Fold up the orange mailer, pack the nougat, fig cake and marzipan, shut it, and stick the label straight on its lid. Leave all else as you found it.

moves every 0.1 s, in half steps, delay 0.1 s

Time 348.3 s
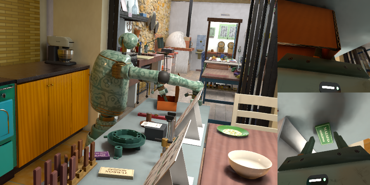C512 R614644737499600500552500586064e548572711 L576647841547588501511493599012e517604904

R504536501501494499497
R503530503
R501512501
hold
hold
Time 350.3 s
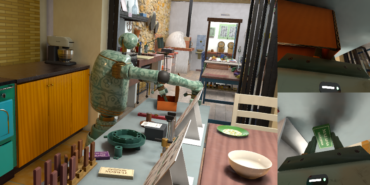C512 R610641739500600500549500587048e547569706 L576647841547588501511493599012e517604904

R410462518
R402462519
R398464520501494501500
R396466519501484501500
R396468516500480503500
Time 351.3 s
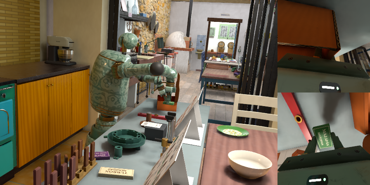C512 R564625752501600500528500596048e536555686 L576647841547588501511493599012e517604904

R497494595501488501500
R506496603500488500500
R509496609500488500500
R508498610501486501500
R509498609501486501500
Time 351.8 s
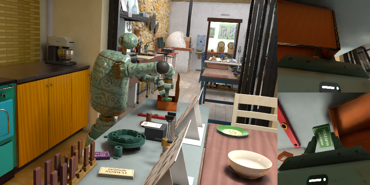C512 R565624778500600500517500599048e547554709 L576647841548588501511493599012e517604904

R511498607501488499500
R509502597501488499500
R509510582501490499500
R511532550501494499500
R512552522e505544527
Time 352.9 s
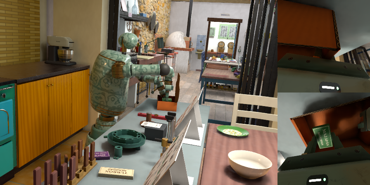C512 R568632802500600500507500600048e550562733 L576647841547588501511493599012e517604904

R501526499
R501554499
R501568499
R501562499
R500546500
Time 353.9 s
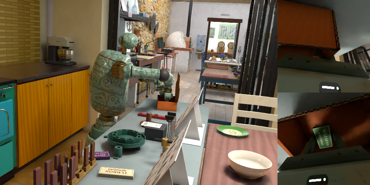C512 R569649802500600500507500600062e550572734 L576647841548588501511493599012e517604904

hold
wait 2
R497456500 L502502507508500497522
R494414497 L500494506508498500500
R493396496 L492470503502494515500
R494404492500500500514 L483442498497492533500
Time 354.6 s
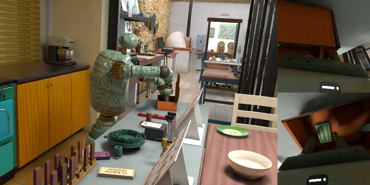C512 R568635801500600500507500600062e550563732 L576645841543590503510492599034e519603904

R495424479500498500500 L477420495495490541500
R497448462499496501500 L474412493496490540500
R501470436499496501500 L472418486499490534500
R502484415500494500500 L472432474500490530500
R503492402500494500500 L468452449500488524500
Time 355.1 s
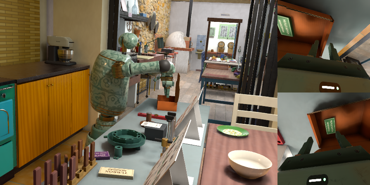C512 R568622788501600500503500600076e548553719 L569626838513599503503497600034e531586900

R504494398499492501500 L464466427499484518500
R502494397499492501500 L461474413498482517500
R502494397500494500500 L460478407498480517540
R504494398500494500500 L461482403499482513500e543472423
R504494398499492501500e459502420 L466486401499482507500e539480419
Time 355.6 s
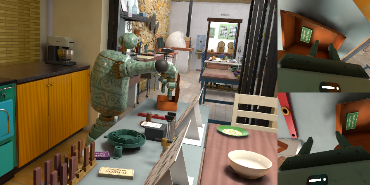C512 R569620759501600501496499600076e540551695 L559619813497600503486497599074e543575883

R504494398499492501500 L467488402499484504500e533484416
R504496398499494501500 L468490401497484503500e527484417
R502494397499494501500 L467490400499484501500e521484411
R501492404500494500500 L467492400499484501500
R500496441499496499500 L468492401497484503500
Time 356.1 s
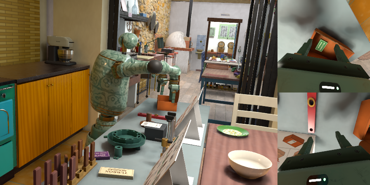C512 R570619735500600501490499600076e527552677 L551617789494600502473496596074e550570860

R500498479 L470492399497484503500
L470492402497484503500e498490407
L473490408497484500500e495494414
L482494440497490500500
L493498478
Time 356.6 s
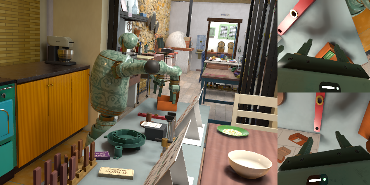C512 R571619732500600500490500599076e526552675 L544615765491600501460496592074e550567838

L500498500
hold
hold
hold
hold
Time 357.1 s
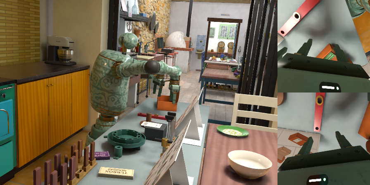C512 R571619732500600500490500599076e526552675 L544615766492600500460497592074e550567838

B499497500
B498494499
B498491499
B497488498
B496484498
B495481498
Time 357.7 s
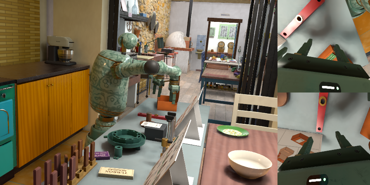C512 R569619727500600500490500600076e524552670 L543615761491600500461497592074e549567832

B494478497
B493476497
B492473496
B491470496
B491467496
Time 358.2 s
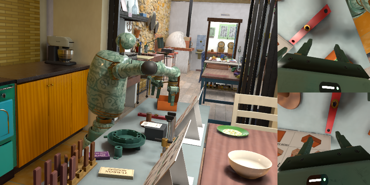C512 R564619711500600500492500600076e519552655 L538615746492600500462497592074e545567818

B490464496
B489462495
B489460495
B488458494
B487455494
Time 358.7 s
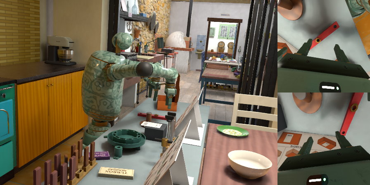C512 R558619691500600500493500600076e510552634 L532615726492600500463497593074e540567796

B487454494
B487452494
B486451494
B485449494
B485448493
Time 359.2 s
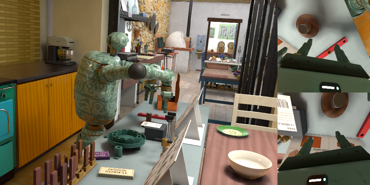C512 R547619661500600500496500600076e499552607 L522615696491600500466497594074e533567768

B485447493
B485446493
B485445493
B484444492
B484444492
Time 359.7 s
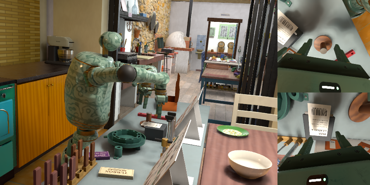C512 R537619633500600500498500600076e486552577 L513615669492600500468497595074e524567737

B484444493
B484445493
B484445493
B485445493
B485445493
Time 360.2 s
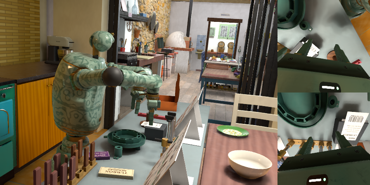C512 R522619598500600500501500600076e472552547 L500615635492600501471497596074e514567706

B485446493
B485447493
B485449493
B486450494
B486451494
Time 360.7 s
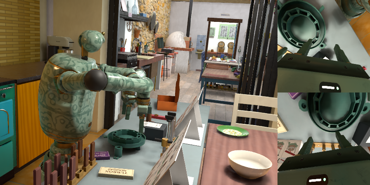C512 R510619571500600500503500600076e458552519 L489615608492600501473497596074e503567677

B487453494
B487455494
B488457494
B488459495
B489461495
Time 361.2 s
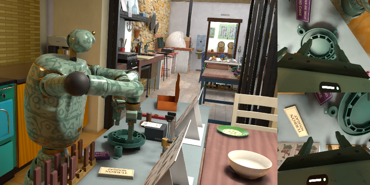C512 R499619546500600500505500600076e445552495 L478615584492600501475497597074e494567652

B490463495
B491466495
B491468496
B492471497
B492474497
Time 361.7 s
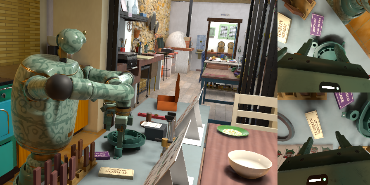C512 R489619525500600500507500600076e435552477 L468615563492600501477497597074e487567634

B493477497
B494480497
B496483498
B497486498
B497489499
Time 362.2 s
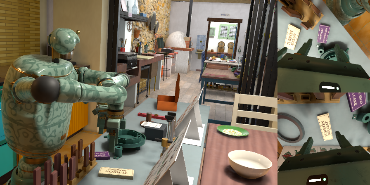C512 R484619516500600500508500600076e430552467 L464615554492600501477497597074e483567623

B497493499
B499496499
hold
hold
hold
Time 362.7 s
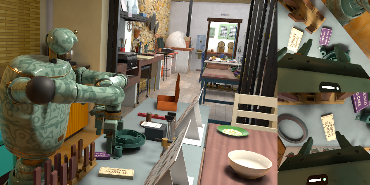C512 R482619513500600500508500600076e428552465 L463615551492600501478497597074e482567621

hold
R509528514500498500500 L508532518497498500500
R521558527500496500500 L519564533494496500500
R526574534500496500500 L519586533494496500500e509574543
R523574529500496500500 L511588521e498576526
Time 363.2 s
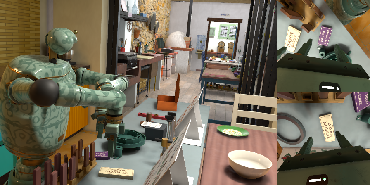C512 R486629517500600500506500600076e434556469 L466626556492600498476500597074e483576628

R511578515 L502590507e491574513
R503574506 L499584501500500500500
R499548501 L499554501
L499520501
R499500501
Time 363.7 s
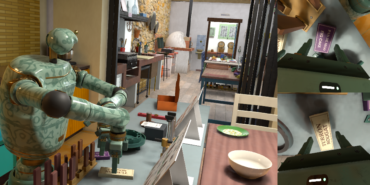C512 R488643519500600500505500600076e439564471 L466643557491600498475500597074e481589629

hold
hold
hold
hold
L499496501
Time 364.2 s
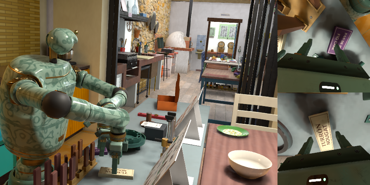C512 R488643520500600500505500600076e439564471 L466643557492600498475500597074e481589629

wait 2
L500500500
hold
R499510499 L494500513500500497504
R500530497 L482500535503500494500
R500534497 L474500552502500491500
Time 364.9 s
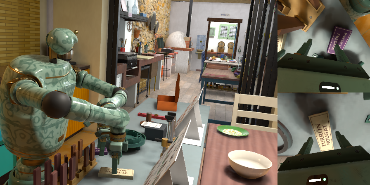C512 R488646519500600500505500600076e439566471 L464643560494600498475500597078e482589632

R499520499 L472502558502500491500
L478502545501500493500
L490500523
hold
hold
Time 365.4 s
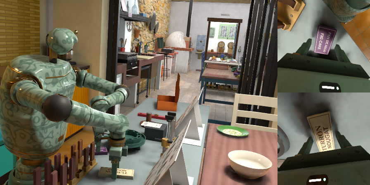C512 R488649519500600500505500600076e439567472 L460643569499600499475501597078e484587638

R500498500 L497500500
Le499508499
hold
hold
L500518500
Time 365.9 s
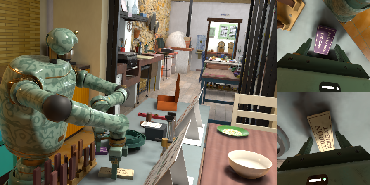C512 R488649519500600500505500600076e439567472 L460644569499600499475500597078e483588638

R499498501500500500497 L500536500500500500497
R500500500 L500530500
R500502500500500500497 L500512500500500500497
hold
R499500501499500499497 L499500501500500500497
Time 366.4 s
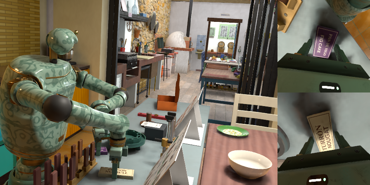C512 R488649519500600500505500600070e439567472 L461649569498600500475500597073e482592638

hold
R500498500500500500497 L499498499500500500497
R499498499 L499498499
R499498499500502500497 L500498500500500500497
L499500501
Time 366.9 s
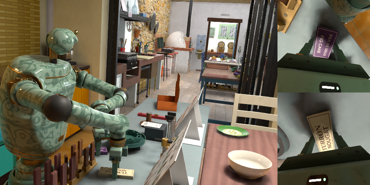C512 R488649519500600500506500600061e439567472 L461649569498600500475500597064e482592638

R499498501500500500497 L499500501500500500497
hold
R499500501500500500497 L500498500500500500497
hold
R500500500500500500497 L500498500500500500497
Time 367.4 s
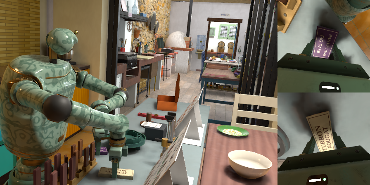C512 R488649519500600500506500600056e439567472 L461649569498600500475500597058e482592638

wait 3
L497500500500500500497
hold
hold
R499472501500504500500 L489466498
R499446507500510500500 L478428494e512448484
R501440511500524500500 L483400495e513426485
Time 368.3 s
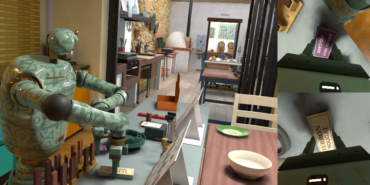C512 R488642520500600500511500599056e439565471 L458640568498600500475500597056e484587637

R498452514500538500500 L494394500e512406492
R501460517500544500500 L512408505500502500500e510402504
R499462518500546500500 L526428510500506500500
R499464518500546500500 L549454520500514500500
R499462518500546500500 L571474532500522500500
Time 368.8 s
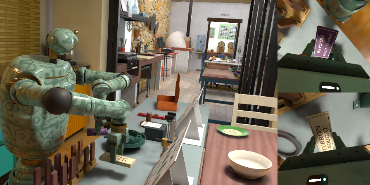C512 R488632524500600500550500587056e439561472 L465621571498600500482500598056e486568640

R499464518500546500500 L588488540500526500500
R501462517500544500500 L595492544500528500500e500524554
R499464516500544500500 L597494545500530500500e498528550
R499462518500546500500 L597494545501530499500e496522543
R499464518500546500500 L598494544501530499500
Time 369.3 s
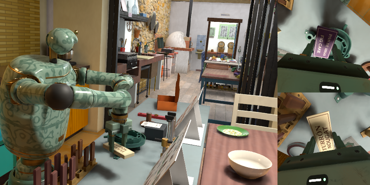C512 R488623529500600500581500559056e440557474 L490620582498600500509500600056e486573653

R499464516500542500500 L591494540501526499500
R498478509500526500500 L556496527500516500500
R499490504 L520496510
hold
L499496499500500497500
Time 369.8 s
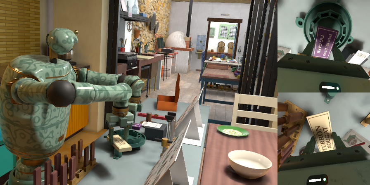C512 R488619530500600500589500545056e441555475 L501619587498600500519500598056e485575657

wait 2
L497498500
hold
R497498500
hold
R497498500
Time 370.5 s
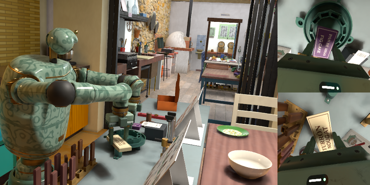C512 R488619530500600500589500546056e441555475 L500619587498600500519500598056e485575657

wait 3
B500503500
B501507501
B502513501
L500498503 B503518502
B503523502
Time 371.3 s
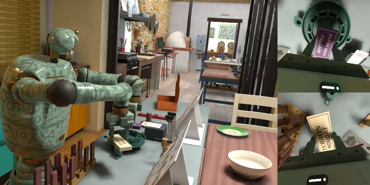C512 R489619534500600500589500546056e443555480 L502619591498600500519500598056e487575662

B504528502
B505534502
B505539503
B505543504
B506547504
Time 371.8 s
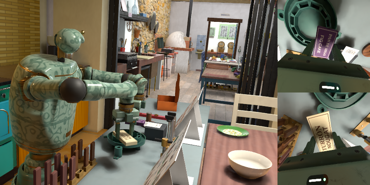C512 R495619551500600500588500547056e450556498 L507619608498600500518500598056e492575681

B507551504
B508555505
B508559505
B508563505
B509566505
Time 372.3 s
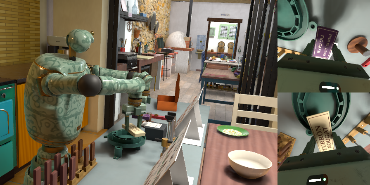C512 R505619581500600500588500548056e461556528 L516619638498600500516500599056e500575711

B509568506
B510570506
B510572506
B510574506
B509575506
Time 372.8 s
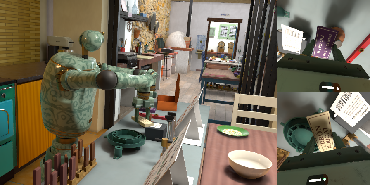C512 R517619619500600500587500550056e474555566 L527619677498600500514500599056e509575750

B510576506
B510576507
B510576507
B510576506
B510575506
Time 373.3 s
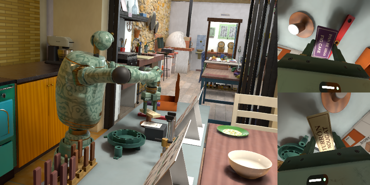C512 R528619661500600500585500552056e487555607 L537619719498600500512500599056e518575792

B510574506
B510573506
B510571506
B509568506
B509566506
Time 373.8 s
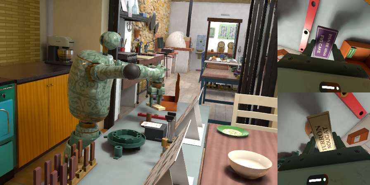C512 R539619702500600500584500554056e499555646 L546619760498600500509500600056e525575831

B508563505
B508560505
B507556505
B507552504
B507548504
